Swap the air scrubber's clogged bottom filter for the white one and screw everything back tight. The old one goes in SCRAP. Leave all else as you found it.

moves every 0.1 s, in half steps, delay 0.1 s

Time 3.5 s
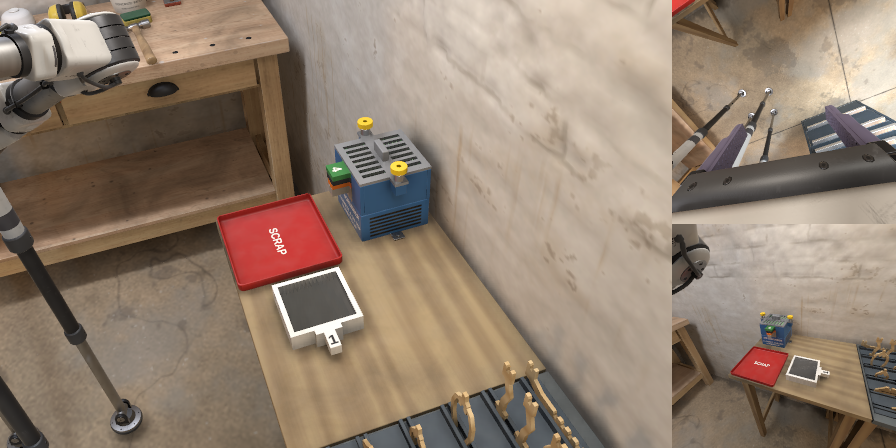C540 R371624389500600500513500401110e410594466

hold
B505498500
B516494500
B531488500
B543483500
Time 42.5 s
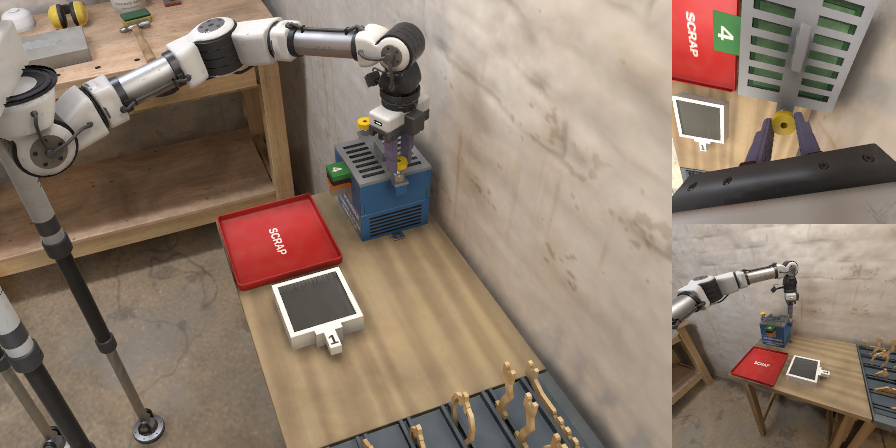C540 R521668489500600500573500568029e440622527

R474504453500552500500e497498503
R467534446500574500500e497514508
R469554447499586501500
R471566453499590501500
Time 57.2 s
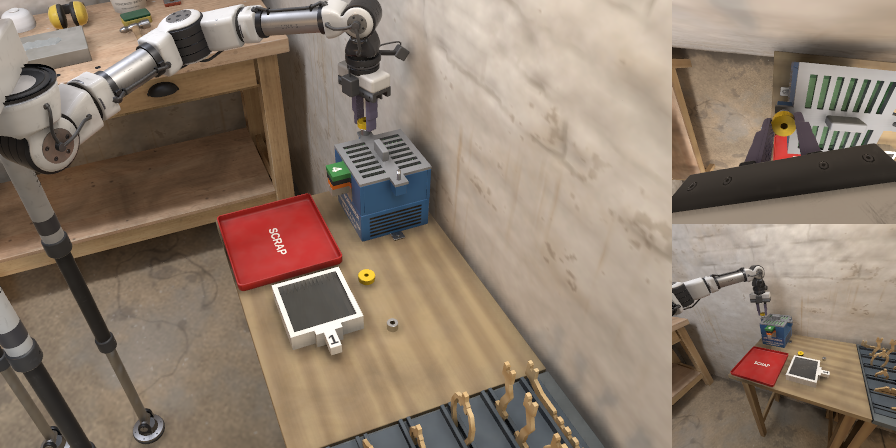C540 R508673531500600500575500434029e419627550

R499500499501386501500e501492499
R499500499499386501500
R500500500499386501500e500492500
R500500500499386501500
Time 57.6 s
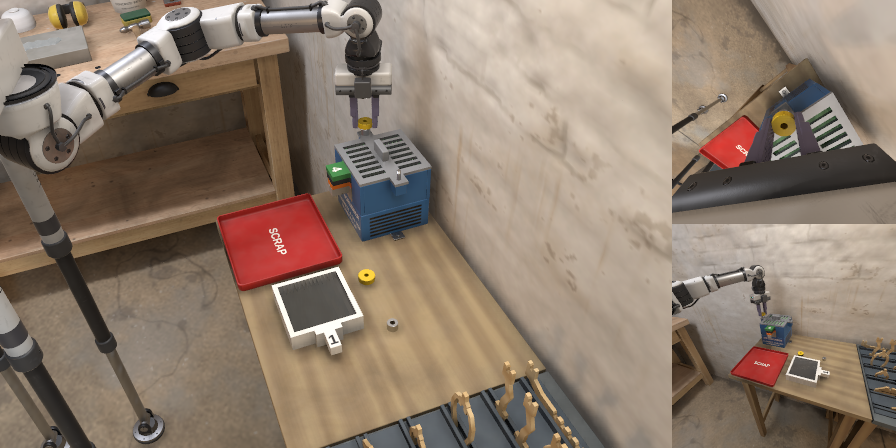C540 R508673531500600500598500522029e419626550

R500500500501386501500e500490497
R499500499499386501500
R499500499499412501510
hold
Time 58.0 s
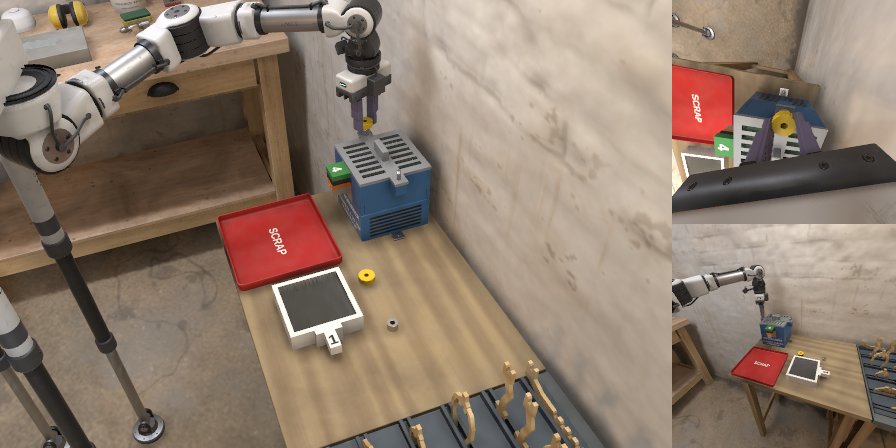C540 R507673531500600500564500577029e419625550

R500500500500518500500e500496500
R500500500500572500500
R500500500500602500500
R500502500500612500500e501506501
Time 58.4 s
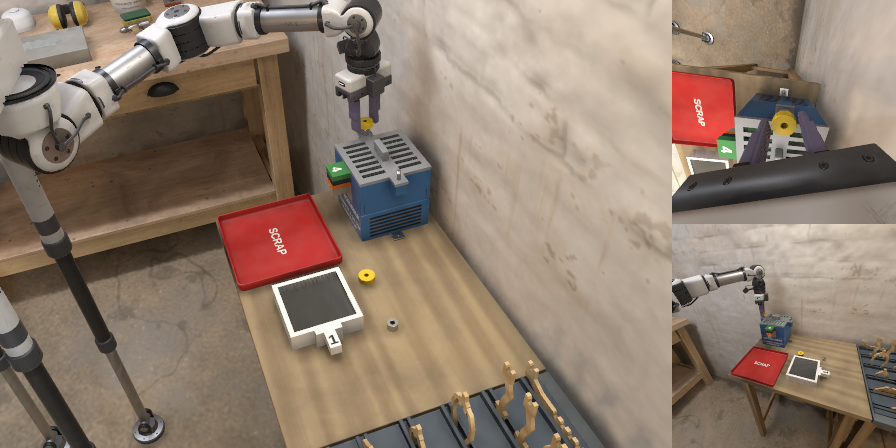C540 R508673531500600500593500537039e419625550

R500500500500612500500
R500500500500612500500e500502500
R500500500499612501500
R500500500500612500500
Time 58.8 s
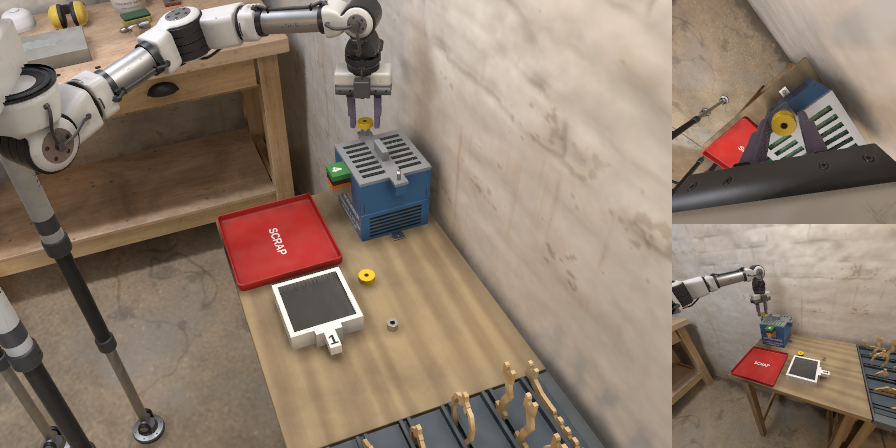C540 R507673531500600500594500467039e419626550

R500500500500612500500e500504500
R500500500500612500500
R500500500500612500500e500502500
R500500500500612500500
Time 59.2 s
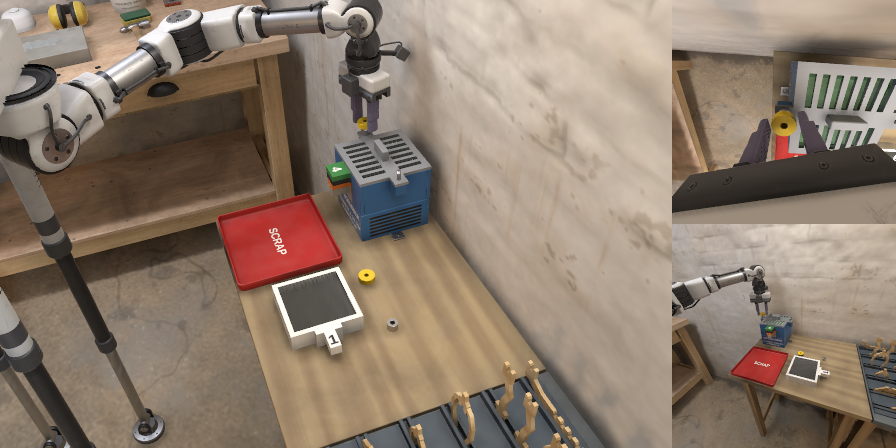C540 R507673531500600500540500408039e420628550

R500500500500586500483
hold
R500500500500482500500e499494501
R500500500500428500500
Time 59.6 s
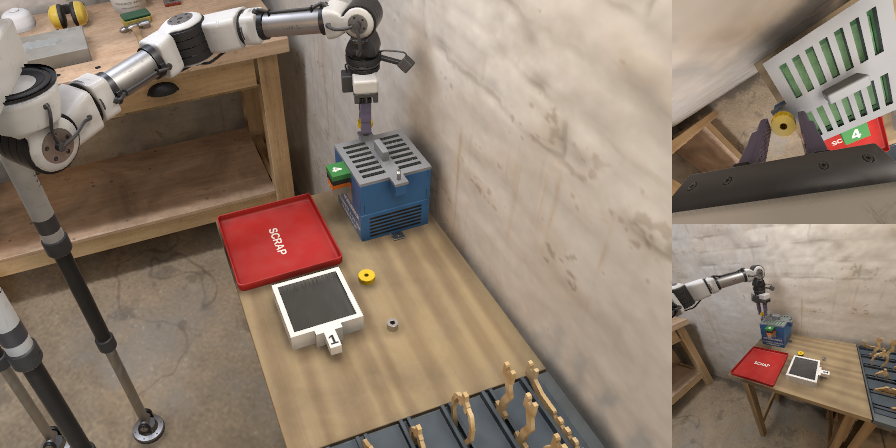C540 R508673531500600500510500401039e420628550

R499500501500396500500e496490501
R500500500500388500500
R500500500500386500500
R500500500500386500500e500496500
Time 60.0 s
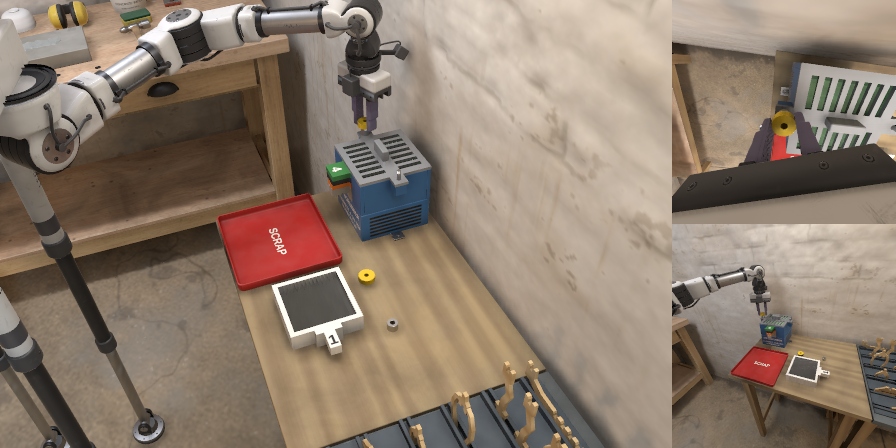C540 R508673531500600500578500437030e419627550

R499500499500386500490
R499500499500386500500e500494500
R500500500500386500500
R500500500500386500500e497490500
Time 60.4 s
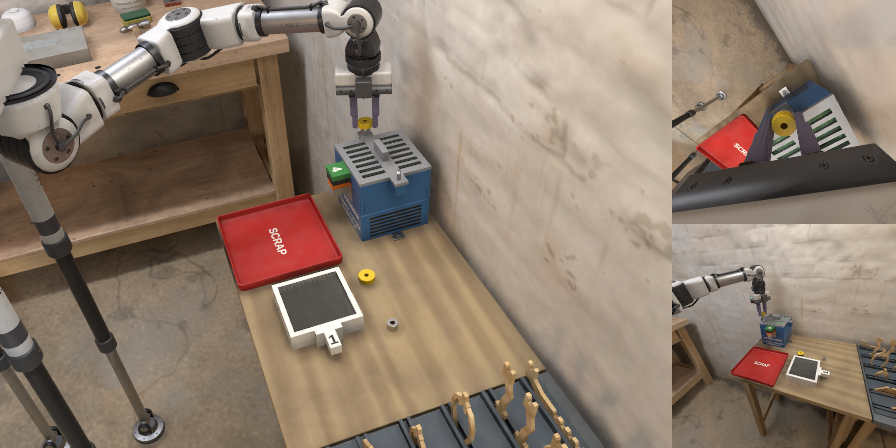C540 R508673531500600500599500515030e419626550

R500500500500386500500
R499500499500386500500e497488500
R499500499500410500500
R500500500499454501500
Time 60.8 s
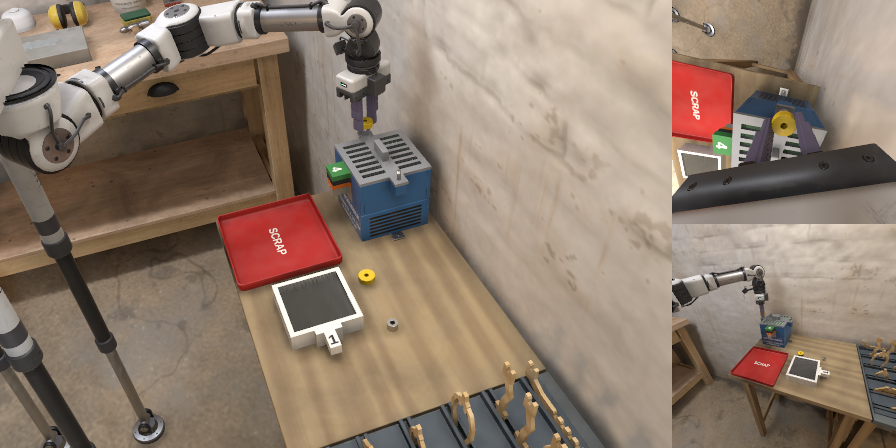C540 R507673531500600500560500580030e419624550

hold
hold
R499500499500504500510
R499500499500516500509
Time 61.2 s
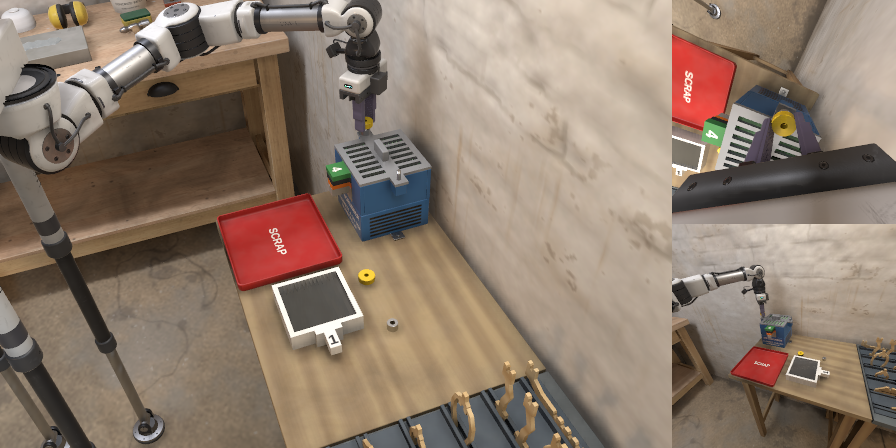C540 R507673531500600500556500583030e419624550

R500500500499554501500
R500500500499592501500e503506500
R500500500500610500500
R500500500500612500500e500504500
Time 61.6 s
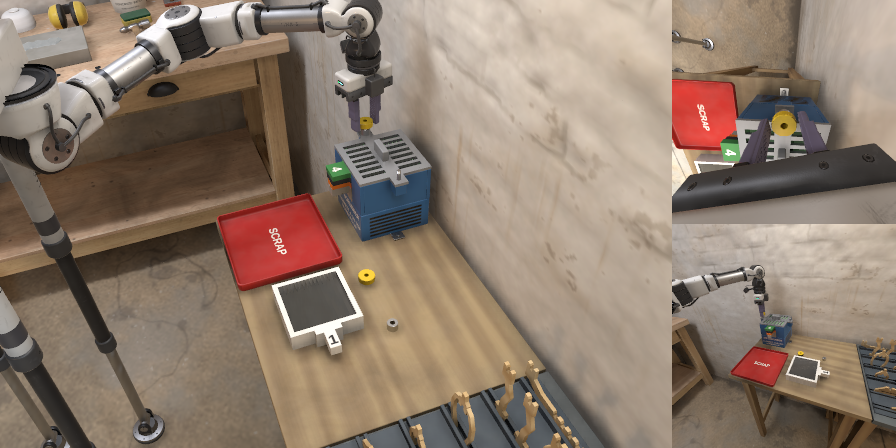C540 R507673531500600500592500540039e419625550

R500500500500614500500
R500500500500614500500e500504500
R500500500500614500500
R500500500500614500500e499504501
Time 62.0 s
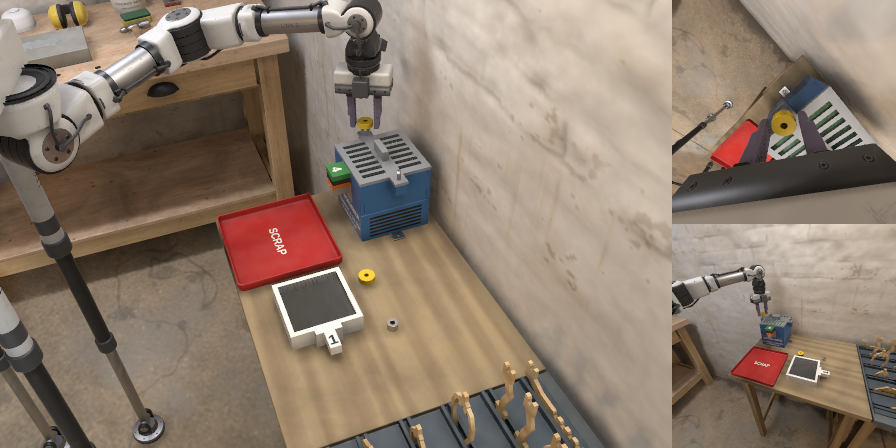C540 R507673531500600500591500459039e419626550

R500500500500614500500
R500500500500614500500e500502500
R500500500500614500500
R500500500500606500483
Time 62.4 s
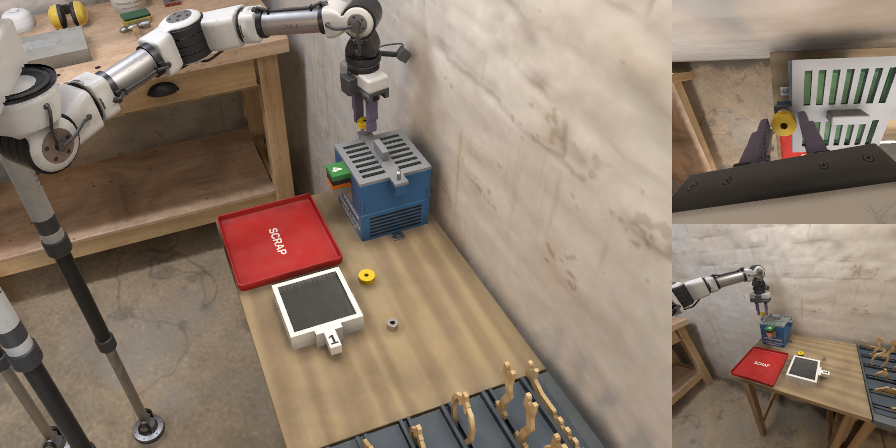C540 R507673531500600500531500405039e420627550

R500500500500564500500
R500500500500510500500e500496500
R500500500500452500500e500490500
R500500500500410500500
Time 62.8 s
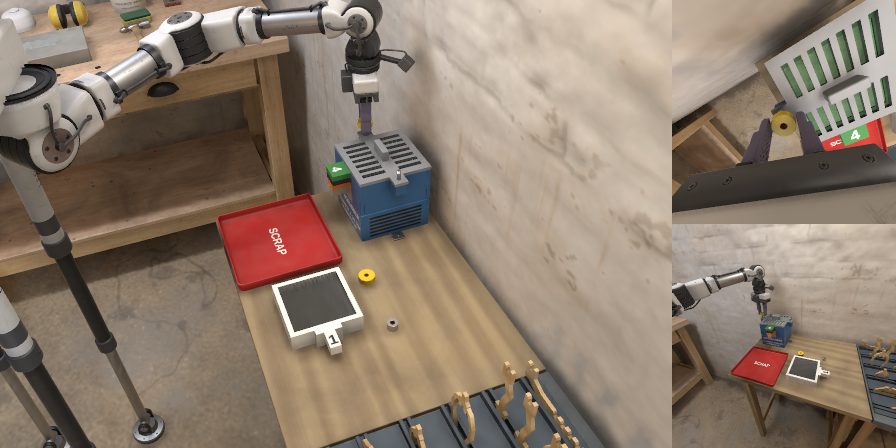C540 R508673531500600500518500402030e420627550

R500500500500390500500e500496500
R500500500500386500500
R500500500500386500500e500492500
R500500500500386500500
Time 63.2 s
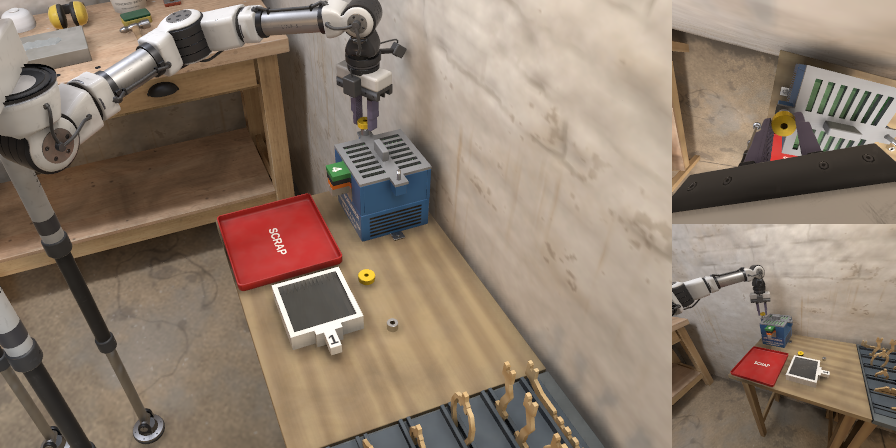C540 R508673531500600500584500445030e419627550

R500500500500386500500e500492500
R500500500500386500500
R500500500500386500500e501492499
R500500500500386500500
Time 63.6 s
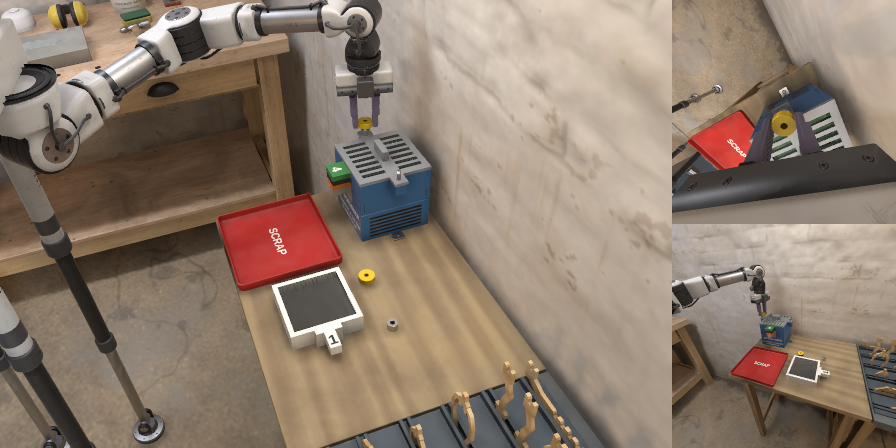C540 R508673531500600500597500525030e419625550

R500500500499386501500e501490499
R500500500499394501510
R500500500500436500509
R500500500500488500500
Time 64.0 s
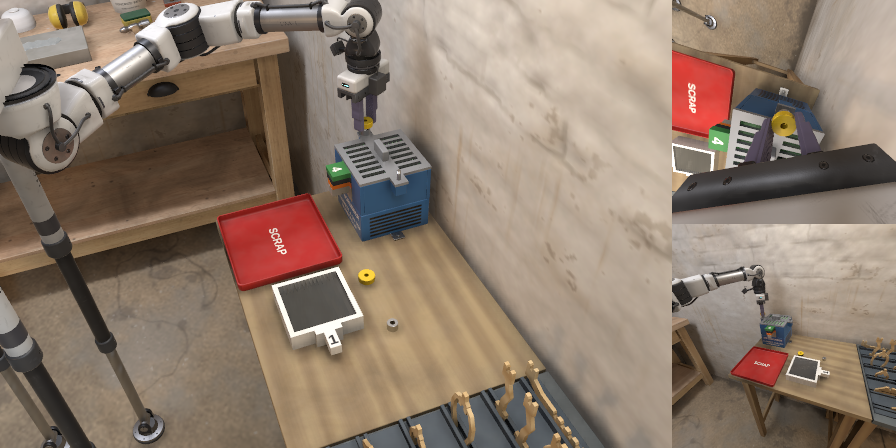C540 R508673531500600500558499581040e419624550

R500500500499546501500
R500500500499590501500e501502499
R501500499500610500500
R500498500500614500500
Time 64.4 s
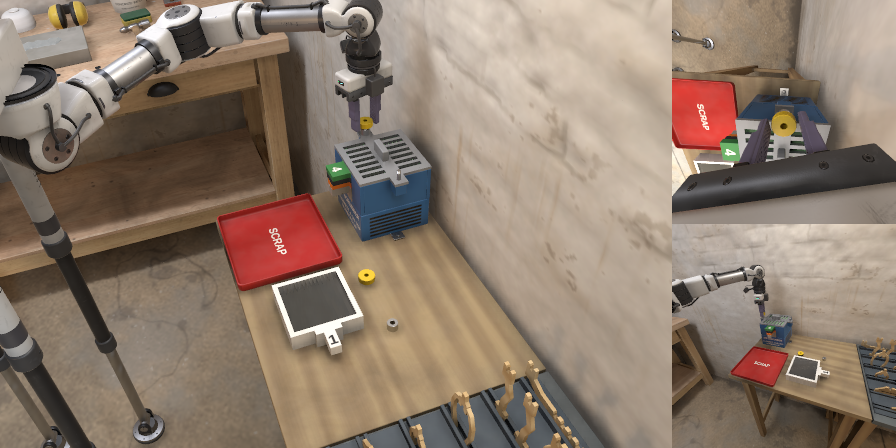C540 R508673531500600500592500540039e419625550

R500500500500614500500e501506501
R500502500500614500500
R500500500500614500500e500504500
R500500500500614500500
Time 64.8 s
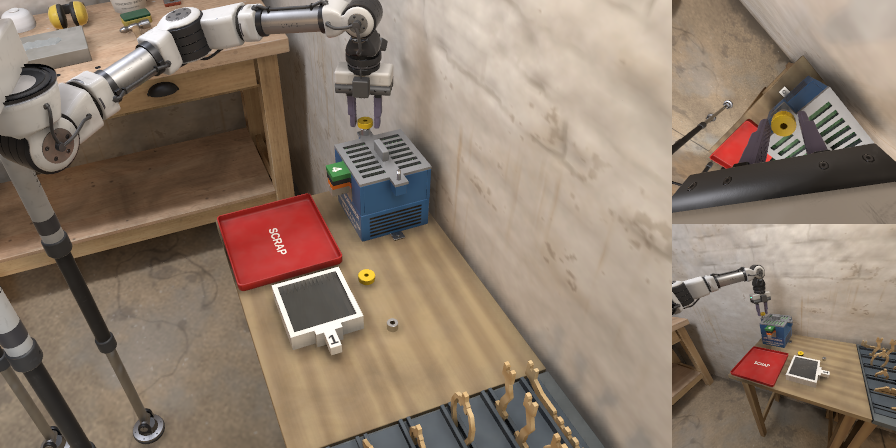C540 R508673531500600500591500459039e420626550

R500500500500614500500e500502500
R500500500500614500500
R500500500500614500500e499502501
R500500500500606500483
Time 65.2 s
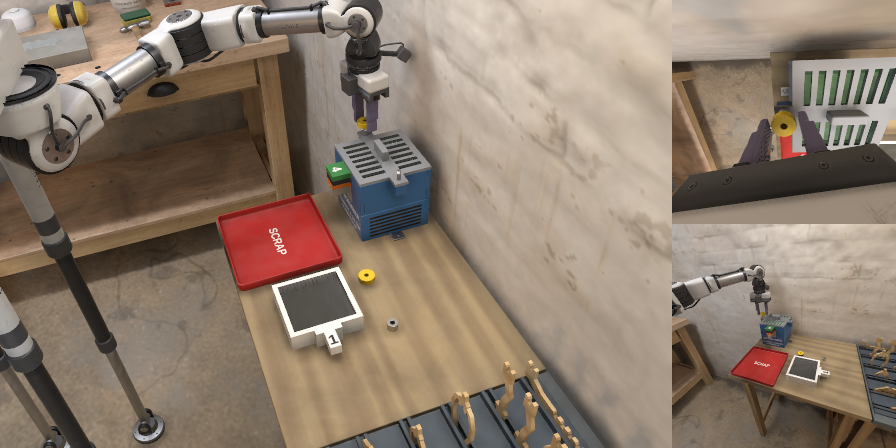C540 R508673531500600500531500405039e420627550

R500500500500564500500
R500500500500512500500
R500500500500452500500e500496500
R500500500500410500500
